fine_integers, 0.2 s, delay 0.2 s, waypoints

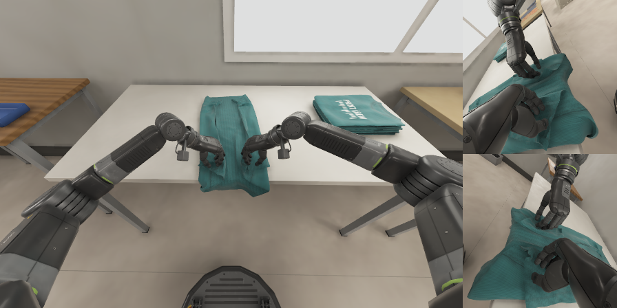R 520 -85 823, 0 0 -100, 32 95 0, 16, tips 15 31 124, 21 62 125, 4 63 125, -13 63 122, -28 65 109. L 512 69 824, 0 -1 -100, -30 95 -1, 16, tips 15 -31 125, 21 -62 125, 4 -62 125, -12 -63 122, -28 -65 109. Base. Head 0 42. Camera 130 0 1309, 66 0 -75, 0 -100 0
51981,-8452,82277,-5049,-30993,-27,1584,1516,3130,12436,2126,6174,12524,390,6253,12492,-1258,6291,12161,-2753,6474,10894,51152,6854,82370,4812,-31001,121,1627,1488,-3101,12463,2110,-6249,12496,371,-6208,12506,-1231,-6261,12193,-2759,-6519,10909,0,0,0,-16,7340

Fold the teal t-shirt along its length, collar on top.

51969,-9637,82263,-5152,-30933,-22,1536,1530,3089,12445,2126,6175,12447,387,6258,12497,-1260,6284,12163,-2747,6468,10896,51155,6853,82359,4854,-30923,103,1589,1550,-3111,12455,2114,-6269,12502,372,-6228,12515,-1233,-6255,12195,-2748,-6438,10905,-2,-1,9,-13,7334
